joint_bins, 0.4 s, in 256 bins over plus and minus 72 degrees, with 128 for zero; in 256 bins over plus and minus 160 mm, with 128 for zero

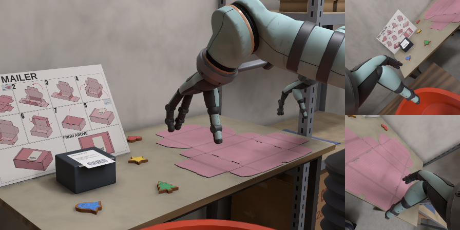R joints 90 49 -82 132 94 -114 152, 393 -78 139, -10 2 -99, 98 -17 -11, 81, tips 13 -10 103, 18 89 104, 3 90 105. L joints -65 54 82 117 132 -83 2, 172 573 257, 0 0 -100, -100 0 0, 81, tips 13 10 103, 18 -89 104, 3 -90 105. Torso joints 237. Base. Camera -337 1103 471, 71 -66 -25, -68 -73 1

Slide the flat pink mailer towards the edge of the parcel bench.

128 128 128 128 128 128 128 255 128 128 128 128 128 128 128 128 128 130 129 126 128 128 128 129 255 128 128 128 128 128 128 128 128 128 128 128 128 128
